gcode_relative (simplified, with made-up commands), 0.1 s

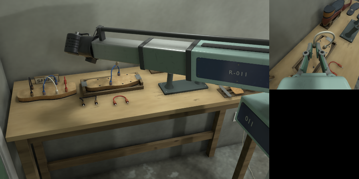R 439 -656 159, -62 -55 -56, -66 75 0, 11. Camera 622 396 713, -23 -79 -57, -96 27 2

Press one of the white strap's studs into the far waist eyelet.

G91 G1 X1.3 Y-1.5 Z-5.1 A0.0 B0.0 C0.0 S0.0
